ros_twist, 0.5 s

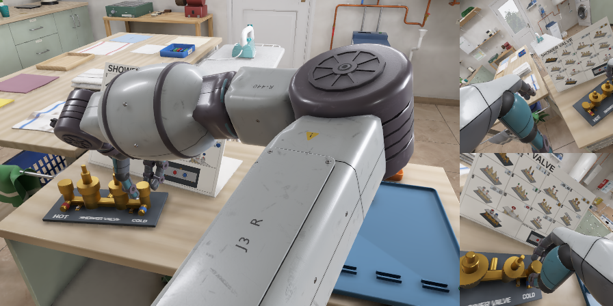R 750 3 73, 0 2 -100, 93 -37 -1, 29, tips 22 33 153, 34 83 155, 9 82 154. L 673 349 315, 0 0 -100, -100 0 0, 119, tips 21 14 152, 30 -130 154, 6 -130 154. Camera 165 -341 547, 84 19 -51, 22 -98 -1

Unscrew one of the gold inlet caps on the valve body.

right_twist: {linear: {x: -0.001, y: 0.000, z: 0.001}, angular: {x: 0.00, y: 0.01, z: -0.90}}
right_gripper: {position: 0.029}
right_thumb: {thumb_x: 0.000, thumb_y: 0.000, thumb_z: 0.000}
right_index: {index_x: 0.000, index_y: 0.000, index_z: 0.000}
right_middle: {middle_x: 0.000, middle_y: 0.003, middle_z: 0.001}
left_twist: {linear: {x: 0.000, y: 0.000, z: 0.000}, angular: {x: 0.00, y: 0.00, z: 0.00}}
left_gripper: {position: 0.119}
left_thumb: {thumb_x: 0.000, thumb_y: 0.000, thumb_z: 0.000}
left_index: {index_x: 0.000, index_y: 0.000, index_z: 0.000}
left_middle: {middle_x: 0.000, middle_y: 0.000, middle_z: 0.000}
